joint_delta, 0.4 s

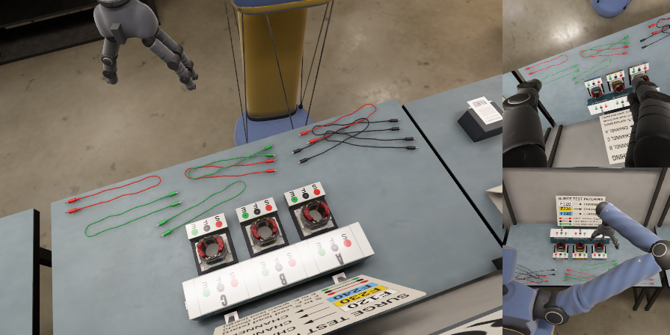R joints -21 130 29 123 -68 29 69, 607 -414 493, 6 0 -100, 21 98 1, 152, tips 0 -92 177, 15 90 178, -15 90 178. Torso joints 860. Base. Camera 1130 -240 992, -46 2 -89, 14 99 -5

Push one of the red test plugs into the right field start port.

R542483457494493495515500 B500500500
